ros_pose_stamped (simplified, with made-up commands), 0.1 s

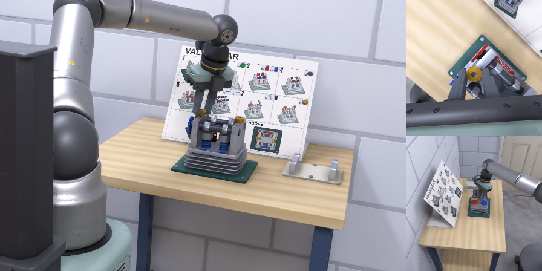R 639 -70 155, 19 20 -96, 74 -68 0, 24. Camera -808 -461 545, 92 24 -29, 28 -96 8
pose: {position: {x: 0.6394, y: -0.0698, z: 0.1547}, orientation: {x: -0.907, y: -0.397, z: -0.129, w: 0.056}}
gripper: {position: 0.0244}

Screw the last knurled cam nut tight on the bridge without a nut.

pose: {position: {x: 0.6395, y: -0.0697, z: 0.1538}, orientation: {x: -0.923, y: -0.357, z: -0.132, w: 0.050}}
gripper: {position: 0.0394}
